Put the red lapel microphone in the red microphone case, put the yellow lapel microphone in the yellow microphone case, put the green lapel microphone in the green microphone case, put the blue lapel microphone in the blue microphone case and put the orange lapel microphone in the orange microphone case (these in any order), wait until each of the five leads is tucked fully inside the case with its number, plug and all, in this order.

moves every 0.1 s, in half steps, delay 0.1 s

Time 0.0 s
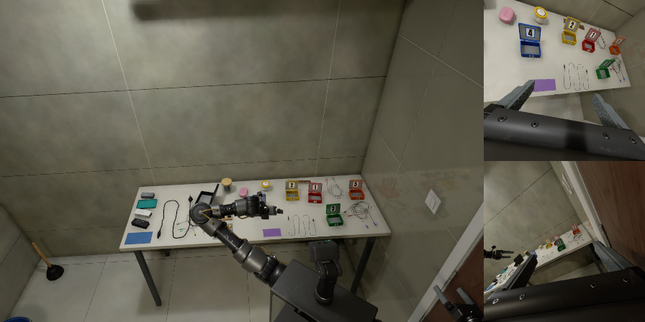C538 R693801413490507599594532507110e682845310 L525815537538573557592475472110e439760486

hold
R500496500 L500496500
R500484500e500484500 L500484500e500484500
R500468500e500468500 L500468500e500468500
R500454500e502456500 L500454500e500456500
R500446500e506448500 L500446500e500450496
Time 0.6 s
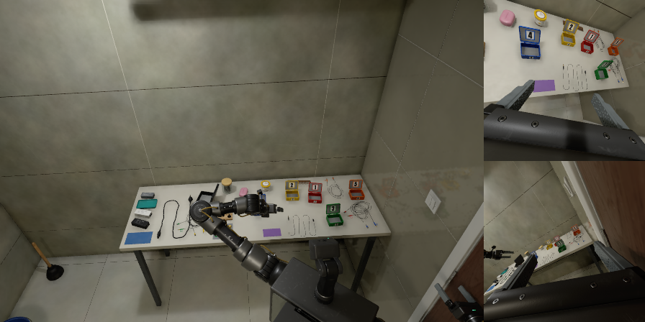C538 R693795413490507599594532507110e682839310 L525809537538573557592475472110e439755485

R500448500e504450500 L500448500e500450496
R500454500e500456500 L500454500e500454498
R500458500e498458500 L500458500e500458500
R498458500e498458500 L500458500e500458500
R498458500e498458500 L500458500e500458500
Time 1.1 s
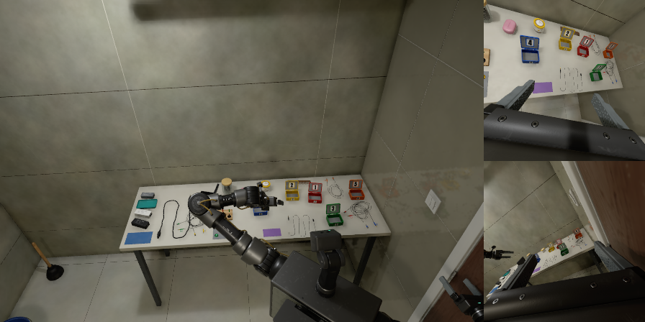C538 R693783413490507599594532507110e683827310 L525797537538573557592475472110e439742485

R500456500e500458500 L500458500e500458500
R500460498e500460500 L500460500e500460500
R500466500e496464500 L500464500e500464502
R500476500e492474500 L500474500e498472506
hold
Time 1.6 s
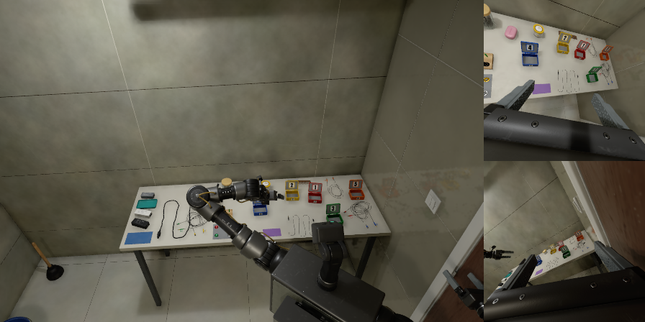C538 R693773413490507599594532507110e682817310 L525787537538573557592475472110e439732486

L500500500
hold
hold
hold
B500500501
B498500507
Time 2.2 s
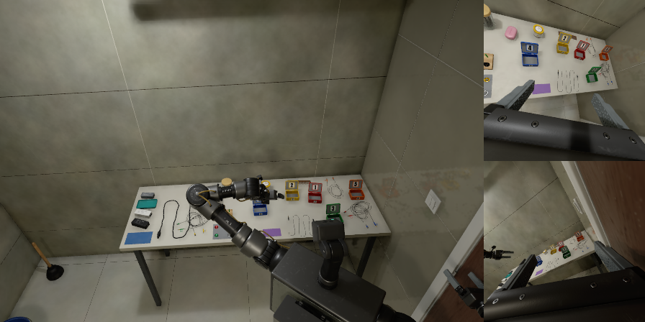C538 R693773413490507599594532507110e682817310 L525787537538573557592475472110e439732486

B494500517
B490500529
R496496498 L494498496 B486500540
R496496500 B483499550
B481499559
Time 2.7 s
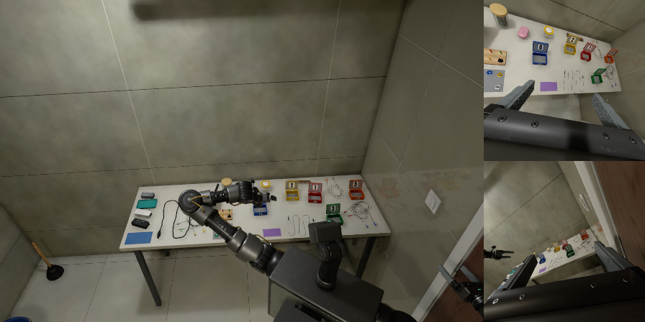C538 R687773423481507598593532516110e686817321 L508787530532573560595475480110e425732467

B478499566
B476498572
R498500498 L498498496 B474498577
B473498579
B472498581
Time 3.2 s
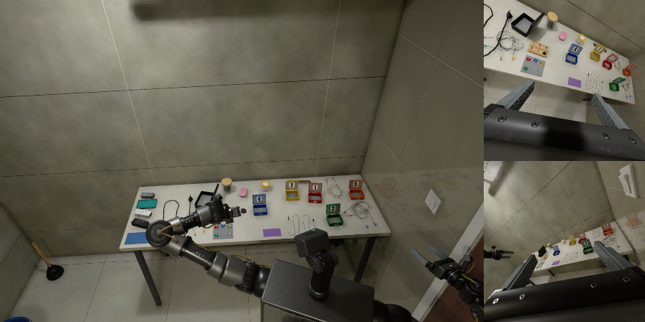C538 R665773445456507590586532539110e691817348 L465787503516573566597474505110e400733419

R502500500 B473498581
B473498580
B474498577
B475498573
B477498566
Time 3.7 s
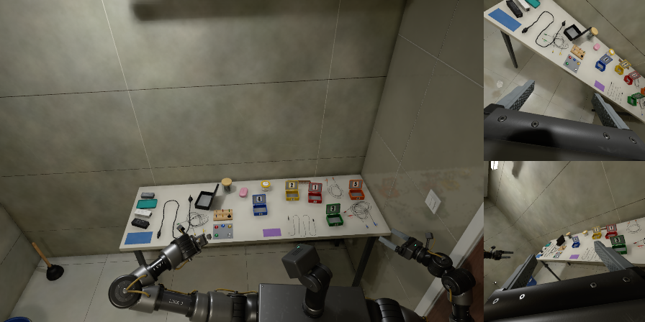C538 R636773463432507573571532563110e689817377 L427787460496573568591474533110e389733363

B480499559
R502500500 B483499549
L502500506 B486499540
R502502502 B489499531
R502500500 B494499520
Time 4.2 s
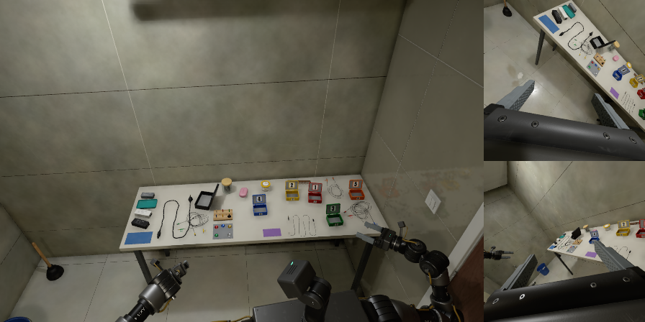C538 R614773469420507559558532575110e683817393 L410787427483573566583474549110e391733328

hold
R502502502 L502500506 B503500502
B509500498
B516500497
B524499495
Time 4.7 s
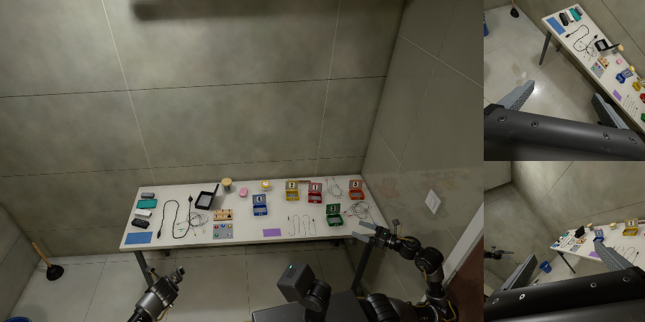C538 R612773472419507558557532576110e682817397 L409787426482573566582475551110e391732330

B532499494
B539500494
R500502506 B544500494
B550499490
B555499487
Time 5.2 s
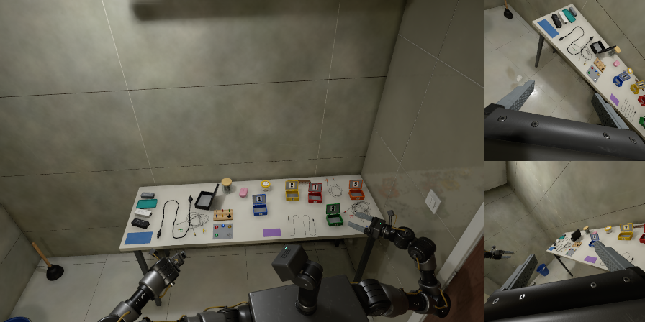C538 R612773489420507560559532574110e680817413 L408787449484573566584475549110e386732355

B560499488
B564499487
B569499485
B572499485
B572499484
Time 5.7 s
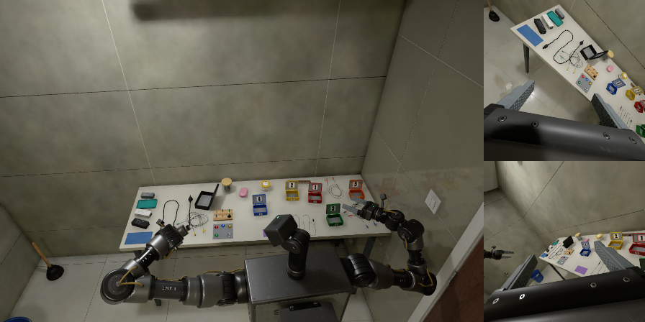C538 R614773518424507564563532571110e678817440 L408787489487573567586474544110e381732397

B574499483
B574499484
B575499484
B573499483
B572499483
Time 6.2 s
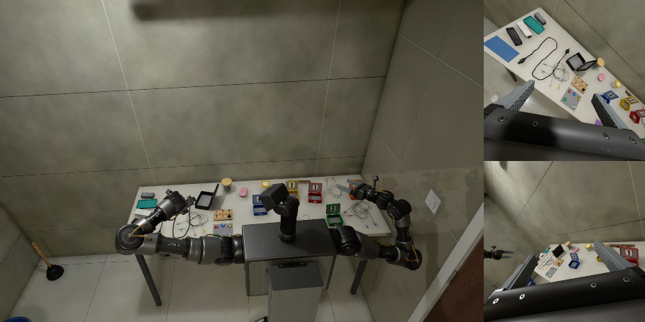C538 R618773552427507568567532567110e677817470 L410787535491573568588475539110e378732446

B569499484
B566499485
B562499486
B558499488
L500500498 B552499489
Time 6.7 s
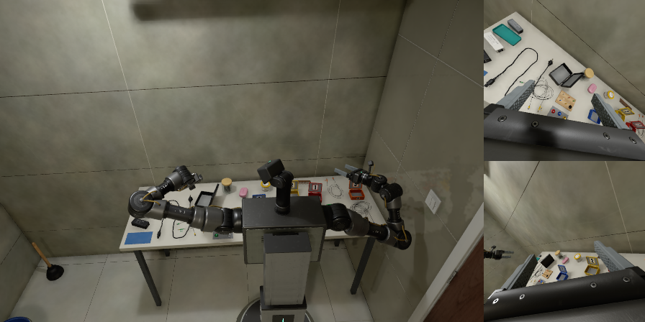C538 R623773582431507572570532563110e677817496 L415787577495573568591475534110e378732488

B547499490
B540500492
B533500494
B527500494
B520500494
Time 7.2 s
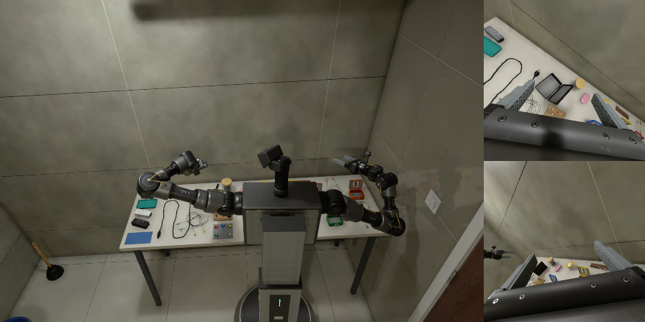C538 R627773601434507575572532561110e679817511 L419787603497573568592475531110e379732513

B512500497
B505500498
hold
hold
hold
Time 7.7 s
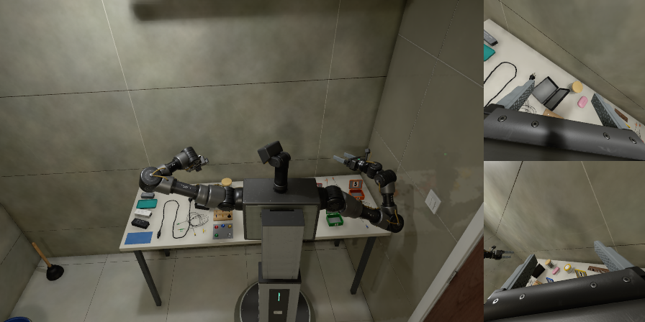C538 R628773604434507575573532561110e679817514 L419787607498573568592475531110e379732516

hold
hold
hold
hold
R493506518498500498500
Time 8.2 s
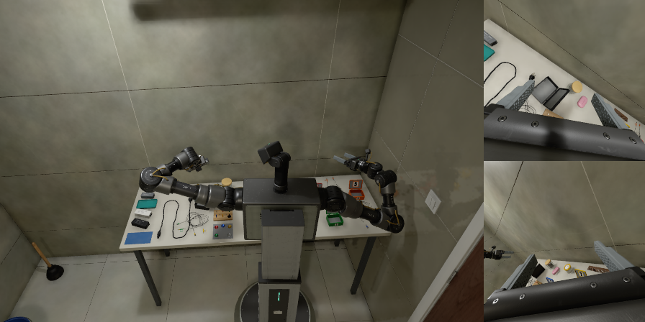C538 R628773604434507575573532561110e679817514 L420787608498573568592475530110e379732517

R484516541494502496500
R475526567490504495500
R468532584488504493500
R465540596485504489500
R469546598481506487500e508448586
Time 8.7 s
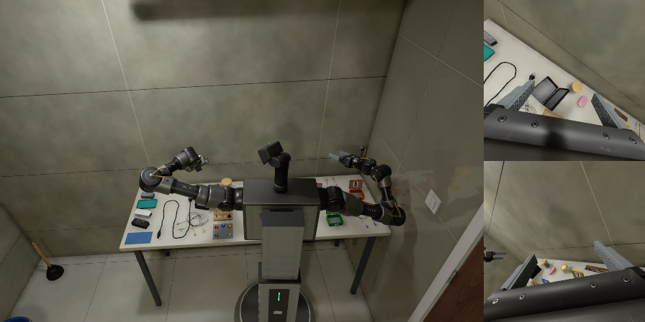C538 R622778619436516575575533557110e683806525 L420787608498573568592475530110e379732517

R479554593473506483500e497456600
R492562584467508480500e482464613
R507572570459508474500
R522578549450506468500e483434595
R537574528448506467500e488414579
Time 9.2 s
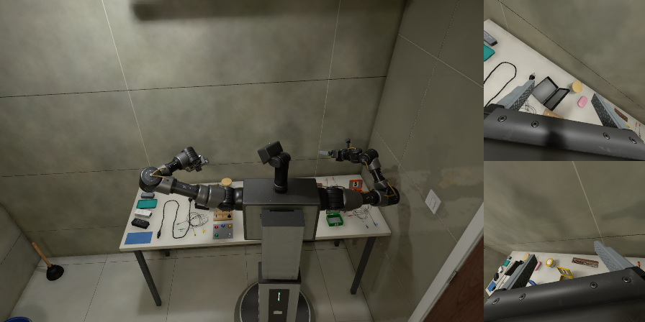C538 R620795640446548569584533543110e680795551 L420787608498573568592475530110e379732517

R547564510450506468500e491418557
R546556498457506472500e492420542
R546552492459506472500e492410536
R548554490459506472500e490404531
R548554490459506472500e480404535
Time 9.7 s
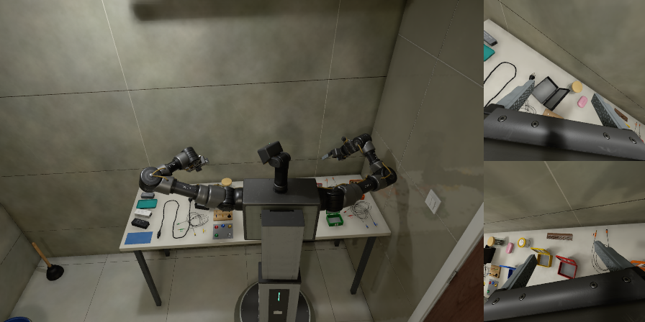C538 R631811642466583544593524527110e677772562 L420787608498573568592475530110e379732517

R552562489456508470500e464410548
R554566489454508468500e447420563
R554578489458508468500e441442565
R546590492465506472500e439472565
R534598494475504479500e449490553
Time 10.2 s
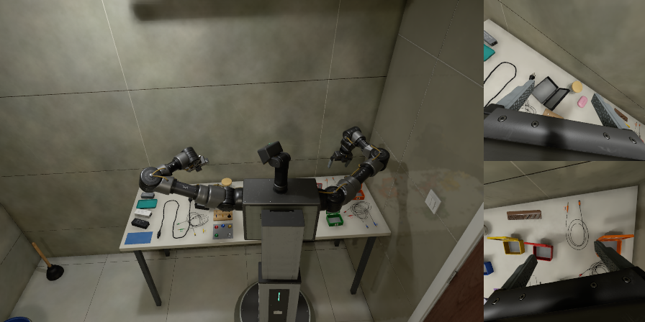C538 R645828639492599510599506514110e665755577 L420787608498573568592475530110e379732517

R520594495485502487500e464502536
R510580496e481514521
R502562496498500498500
R500536498
hold
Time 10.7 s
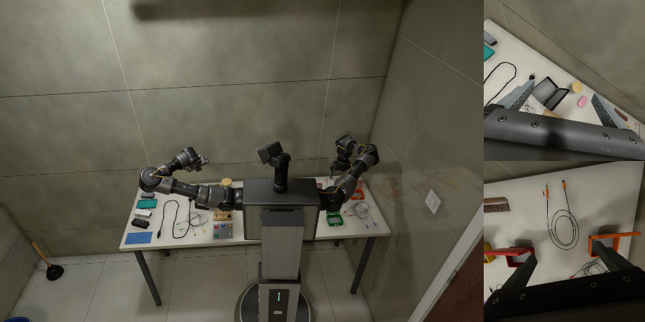C538 R649848639500600500599500512110e660758583 L420787608498573568592475530110e379732517

hold
hold
R500500500
hold
R500508500
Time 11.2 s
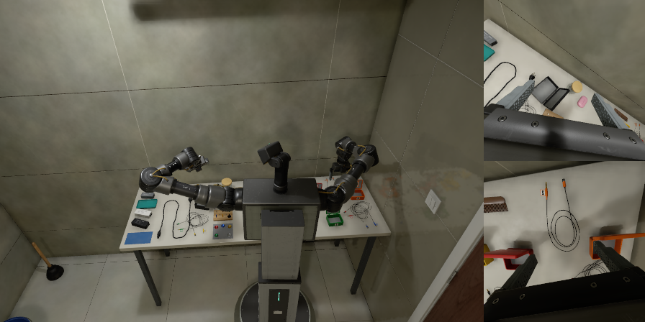C538 R649849639500600500599500512110e660759583 L420787608498573568592475530110e379732517

R500526498
R500548496
R500574494
R502586494
R502584494
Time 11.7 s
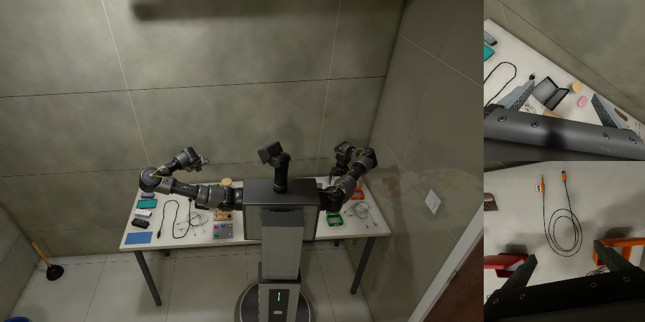C538 R648863638500600500599500512110e659767584 L420787608498573568592475530110e379732517

R502570496
R500554496
R500534498
R500518498
R500504500
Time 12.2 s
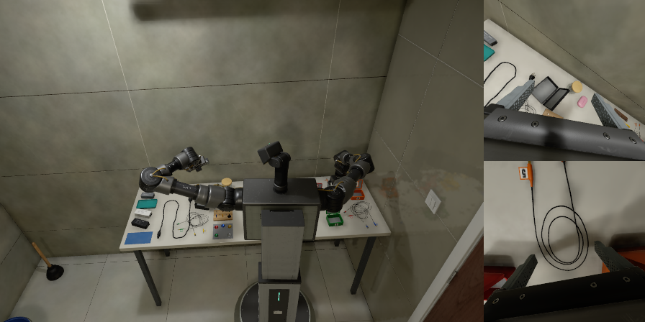C538 R649876637500600500599500512110e658775585 L420787608498573568592475530110e379732517

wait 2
R500500500
R500504500
R500508500
R500510500
R500510500
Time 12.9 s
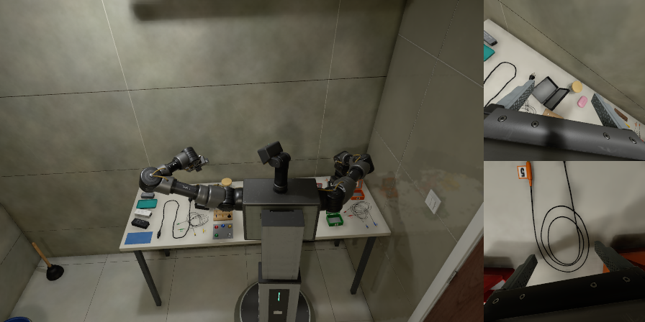C538 R649877637500600500599500512110e657776585 L420787608498573568592475530110e379732517

R500510500
R500510500
R500510500
R500508500
R500508500
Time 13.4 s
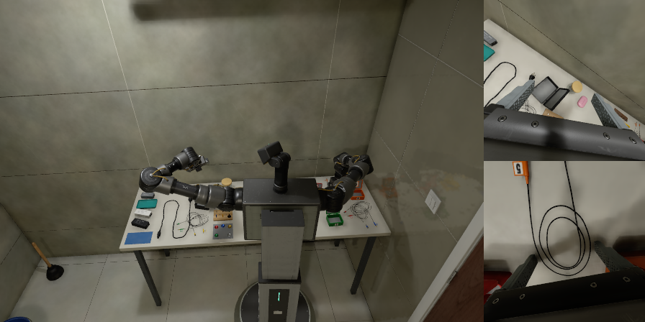C538 R649880637500600500599500512110e657777586 L420787608498573568592475530110e379732517

R500500500
hold
hold
hold
hold
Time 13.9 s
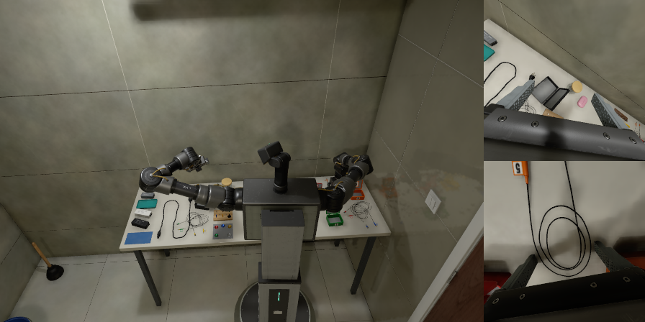C538 R649880637500600500599500512110e657777586 L420787608498573568592475530110e379732517

hold
R500500500500500500460
R500500500500500500460
R500500500500500500460
R500500500500500502460
R500500500500500500460
R500500500500500500490
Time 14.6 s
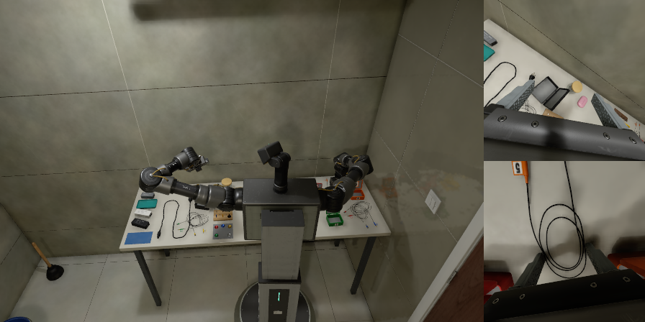C538 R649880637500600500599500512065e657777586 L420787608498573568592475530110e379732517

R498500500500500500490
R500500500500500500490
R500500500500500500490
R500500500500500500490
R500500500500500500490
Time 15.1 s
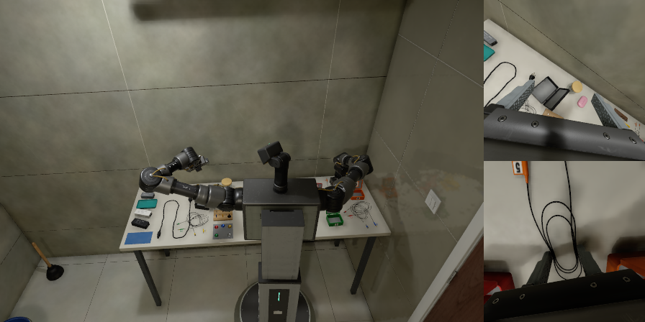C538 R648880637500600500599500512052e657777586 L420787608498573568592475530110e379732517

R500500500500500500490
R500500500500500500490
R500500500500500500490
R500500500500500500490
R500500500500500500490
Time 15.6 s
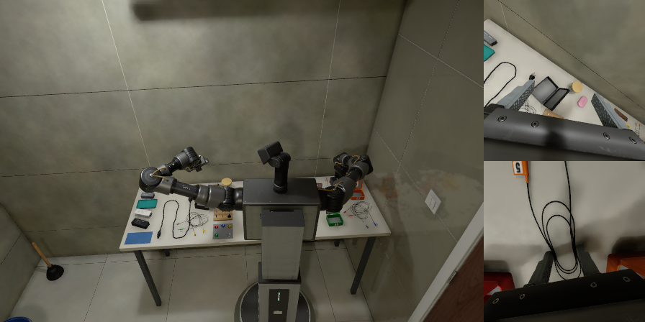C538 R649880637500600500599500512032e657778586 L420787608498573568592475530110e379732517

R500500500500500500490
R500500500500500500490
R500500500500500500490
R500500500500500500490
R500500500500500500490
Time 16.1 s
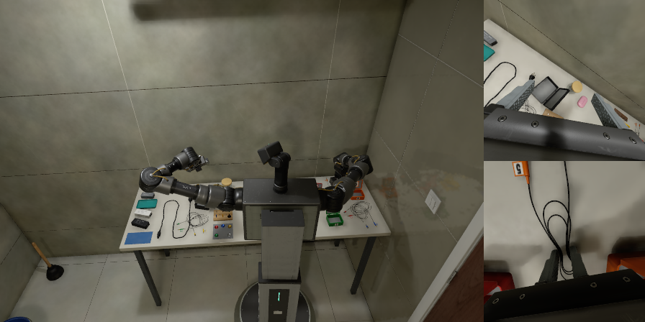C538 R649880637500600500599500512022e657778586 L420787608498573568592475530110e379732517

R500500500500500500490
R500500498500500500493
hold
hold
hold
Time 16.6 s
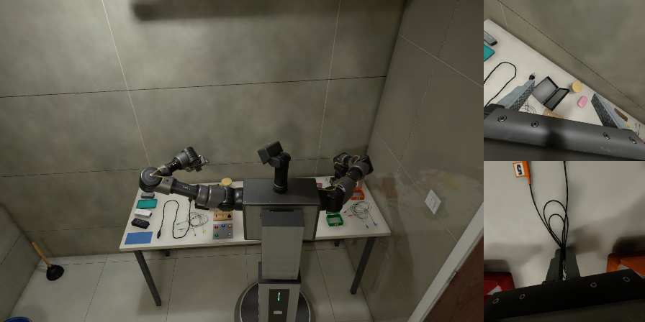C538 R648880637500600500599500512007e657777586 L420787608498573568592475530110e379732517

hold
R500500500500500500497
hold
hold
hold
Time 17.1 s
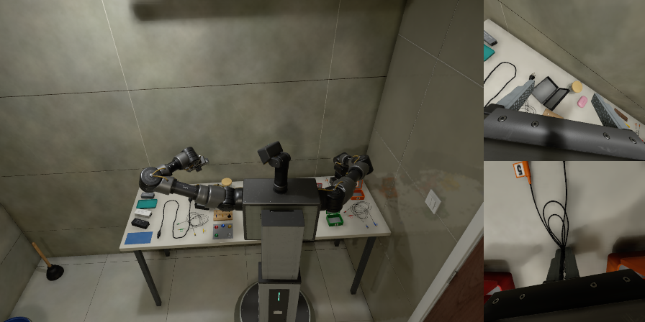C538 R649880637500600500599500512006e657777586 L420787608498573568592475530110e379732517

hold
R500500500500500500507
hold
R500498500500500500506
R500482500502500500506
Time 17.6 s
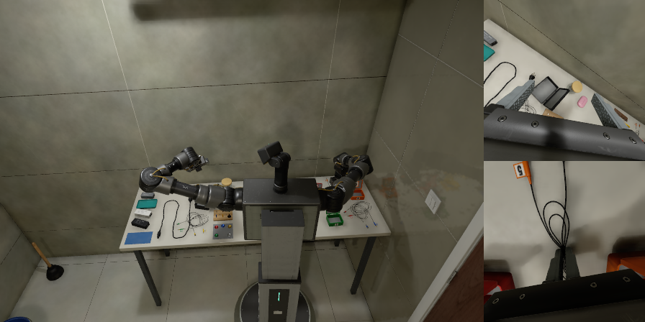C538 R648880637500600500599500512007e657777586 L420787608498573568592475530110e379732517

R502464500
R502452500504498500500
R500448500
R500448500502500498500
R500448500502502498500
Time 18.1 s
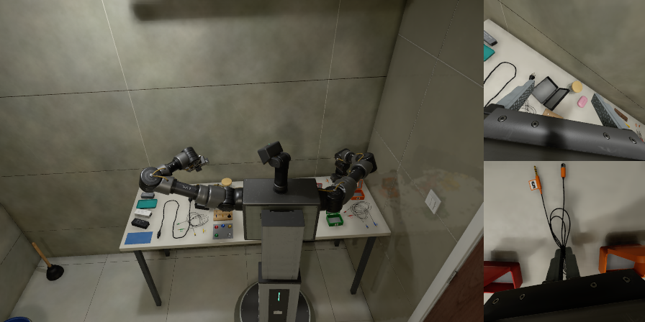C538 R649868637501600503599499513007e661770583 L420787608498573568592475530110e379732517

R500448500504500498500
R500448500
R500448500502500500500
R500448498502500498500
R502448498504500498500
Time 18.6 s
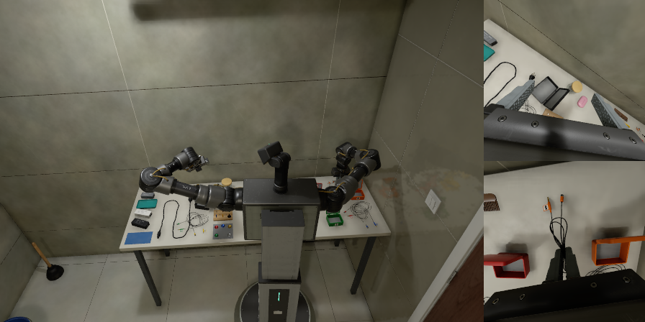C538 R649854637502600505599497513007e664763579 L420787608498573568592475530110e379732517

R502448500504498498500
R506440498504496498500
R508426498506492496500
R512404495510488494500e514442469
R516386495512484491500e512422461
